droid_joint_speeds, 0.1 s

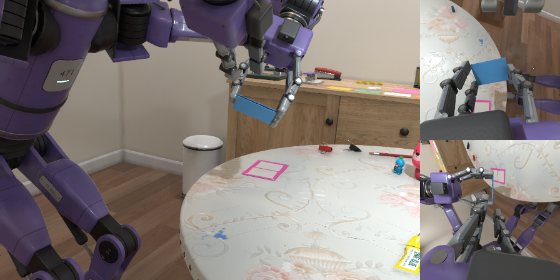R joints 122 82 -76 93 -31 74 -137, 584 -88 1004, -23 74 -63, -26 -67 -70, 18. L joints 99 71 -47 107 113 -69 -7, 580 14 927, -5 -66 -75, -88 -32 34, 75. Torso joints 274. Camera 876 -670 1061, -48 83 -27, 86 51 3

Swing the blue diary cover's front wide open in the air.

[0.02, -0.15, 0.01, 0.06, -0.07, -0.16, 0.15, 0.86, -0.24, -0.02, 0.28, -0.26, 0.58, -0.04, -0.87, 0.47, 0.007]
